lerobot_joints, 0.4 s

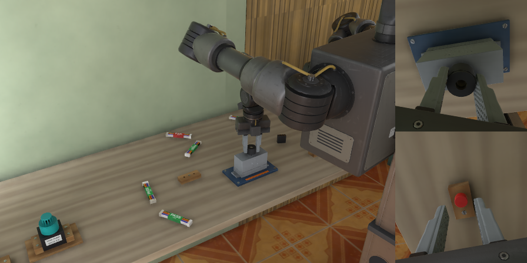R joints 85 29 -120 131 -68 -24 -75, 341 -212 61, 0 0 -100, 99 -11 0, 34. L joints 98 3 -123 111 -57 -3 -15, 417 60 102, 0 0 -100, -50 -87 0, 33. Torso joints 775. Base. Camera -397 895 858, 69 -51 -51, -61 -79 -3
{"right_j1.pos": 84.7, "right_j2.pos": 28.7, "right_j3.pos": -119.6, "right_j4.pos": 130.9, "right_j5.pos": -67.6, "right_j6.pos": -24.1, "right_j7.pos": -75.0, "right_grip.pos": 31, "left_j1.pos": 98.0, "left_j2.pos": 2.6, "left_j3.pos": -122.8, "left_j4.pos": 110.6, "left_j5.pos": -57.0, "left_j6.pos": -3.1, "left_j7.pos": -15.4, "left_grip.pos": 30, "t1.pos": 774.7, "forward.pos": 0.0, "left.pos": 0.0, "turn_left.pos": 0.0}

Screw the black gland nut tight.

{"right_j1.pos": 85.0, "right_j2.pos": 28.7, "right_j3.pos": -119.5, "right_j4.pos": 131.0, "right_j5.pos": -67.7, "right_j6.pos": -23.8, "right_j7.pos": -74.9, "right_grip.pos": 31, "left_j1.pos": 101.1, "left_j2.pos": 0.8, "left_j3.pos": -127.1, "left_j4.pos": 110.7, "left_j5.pos": -51.8, "left_j6.pos": -1.3, "left_j7.pos": -72.4, "left_grip.pos": 0, "t1.pos": 772.7, "forward.pos": 0.1, "left.pos": 0.0, "turn_left.pos": 0.0}
